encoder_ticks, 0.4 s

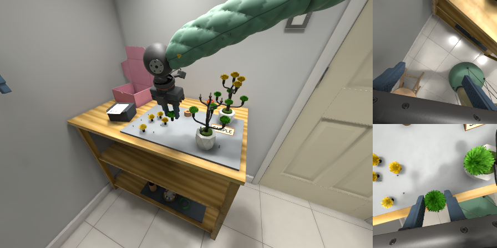R joints 134 18 -114 118 -68 70 115, 590 70 159, 21 -10 -97, -44 -90 -1, 37. L joints 20 110 -1 110 115 -102 19, 519 633 283, 0 0 -100, 0 -100 0, 110. Torso joints 444. Base. Head 1 35. Camera 146 7 421, 82 1 -57, 1 -100 0
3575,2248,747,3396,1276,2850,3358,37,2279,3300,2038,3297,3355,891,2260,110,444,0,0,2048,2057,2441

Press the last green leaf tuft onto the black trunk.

3646,2308,725,3471,1341,2881,3524,20,2278,3300,2039,3297,3355,891,2260,110,444,0,0,2048,2058,2441
